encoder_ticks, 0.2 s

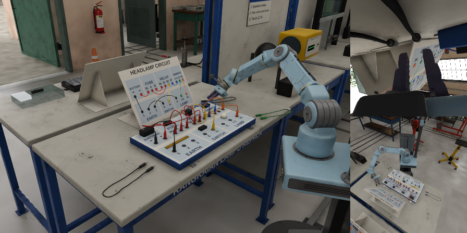R joints 70 65 37 75 16 54 56, 585 -395 6, 67 47 -57, -57 82 1, 20. Torso joints 515. Base. Camera 335 1231 666, 24 -87 -43, -96 -27 0
2845,2793,2471,2905,2230,2667,2691,20,515,0,0,2048

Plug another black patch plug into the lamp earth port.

2845,2801,2488,2934,2245,2599,2719,20,516,0,0,2048
